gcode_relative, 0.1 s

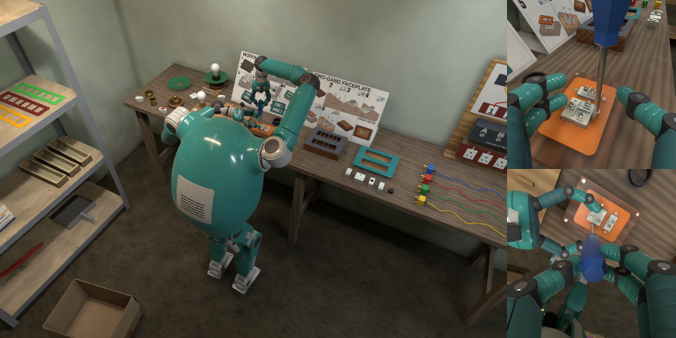R 449 59 1042, 1 3 -100, 55 -84 -2, 12, tips 0 -15 145, 12 17 146, -12 12 146. L 456 72 913, 37 -87 -33, -92 -39 -1, 50, tips 0 34 145, 12 -33 147, -12 -33 147. Base. Camera -874 -666 2171, 59 34 -73, 50 -87 0

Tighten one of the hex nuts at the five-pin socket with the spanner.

T1 G91 G1 X0.9 Y-0.1 Z-0.1 A-0.1 B-0.2 C-2.3 S0.0
T2 G91 G1 X0.0 Y0.0 Z0.0 A0.0 B0.0 C0.0 S50.5
